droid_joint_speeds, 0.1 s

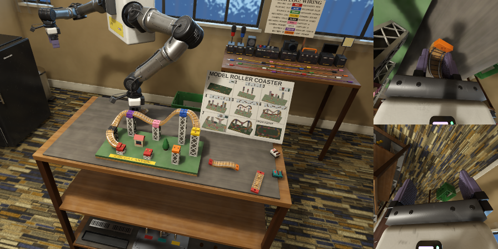R joints 35 66 -39 127 73 -100 50, 385 -340 207, 0 0 -100, 0 -100 0, 94. L joints 42 101 -93 130 56 -46 24, 209 478 85, 5 1 -100, -32 -95 -2, 32. Torso joints 421. Base. Camera 604 1459 782, -48 -66 -58, -83 55 6

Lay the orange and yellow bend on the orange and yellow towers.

[0.00, 0.00, 0.00, -0.01, -0.01, 0.01, -0.01, 0.00, 0.15, 0.55, 0.41, 0.12, 0.77, -0.39, -0.71, 1.00, 0.005, 0.000, 0.000, 0.00]
